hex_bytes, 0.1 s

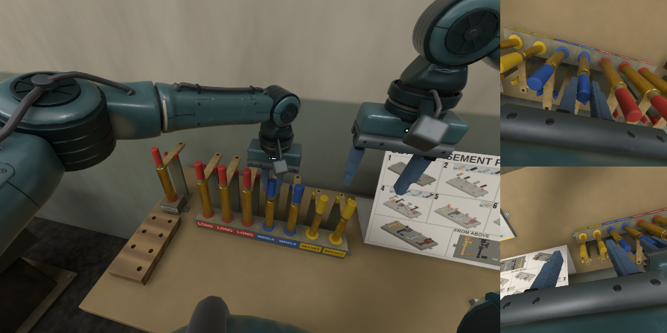R 202 233 243, -1 100 0, -97 -1 24, 70. L 54 362 361, 1 100 1, -97 1 23, 20. Base. Camera 576, 0 64 77, 100 0 0

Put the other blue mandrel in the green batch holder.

8008008008008008005D780280083A800800800FFF800800800
